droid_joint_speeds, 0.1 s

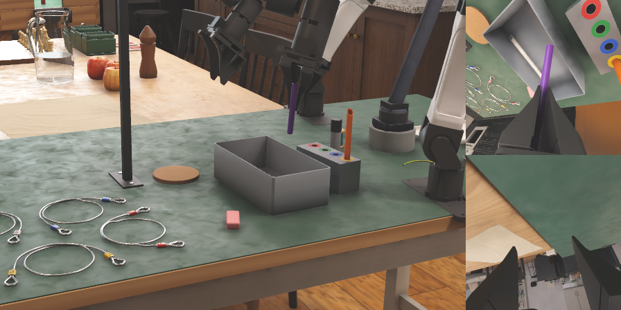R joints -2 -34 137 38 86 1, 303 -296 108, 63 5 -78, 0 100 6, 75. L joints 25 -10 105 70 103 78, 312 178 161, 33 10 -94, -78 59 -22, 10. Camera 858 1437 505, -31 -90 -31, -95 32 2

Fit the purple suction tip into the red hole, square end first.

[0.00, 0.00, 0.00, 0.00, 0.00, 0.00, 0.00, 0.40, -0.08, 0.02, -0.04, 0.34, -0.28, 0.93]
